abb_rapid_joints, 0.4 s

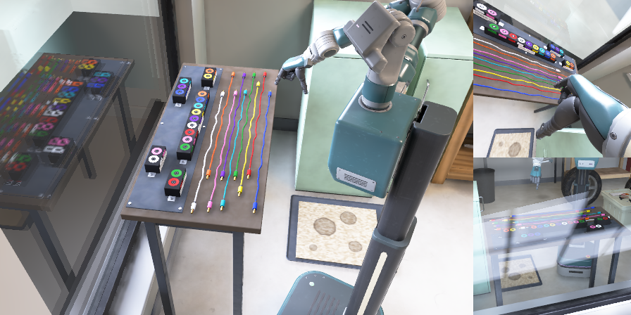R joints 12 116 -30 131 67 -33 53, 409 -343 196, 0 0 -100, 100 0 0, 72, tips 15 -12 123, 15 106 124, 6 44 74, -10 40 66, -22 39 59. Torso joints 739. Base. Camera -91 936 1120, 36 -63 -69, -87 -50 0
MoveAbsJ [12.2,116.3,-29.7,131.4,67.4,-32.8,52.6], vmax, fine, tool0;
g_MoveTo 71.9;
Set_thumb [15.1,-12.3,123.0];
Set_index [15.3,105.5,123.8];
Set_middle [6.0,43.6,74.3];
Set_ring [-9.8,40.1,66.1];
Set_little [-21.7,39.2,59.5];
Set_torso [739.4];
Set_base [0.0,0.0,0.0];

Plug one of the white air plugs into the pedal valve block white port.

MoveAbsJ [12.3,116.3,-29.8,131.5,67.3,-32.8,52.6], vmax, fine, tool0;
g_MoveTo 71.6;
Set_thumb [14.9,-12.0,123.1];
Set_index [15.6,105.6,124.2];
Set_middle [6.0,43.6,74.2];
Set_ring [-9.8,40.2,66.0];
Set_little [-21.5,39.2,59.4];
Set_base [37.7,-63.3,9.5];
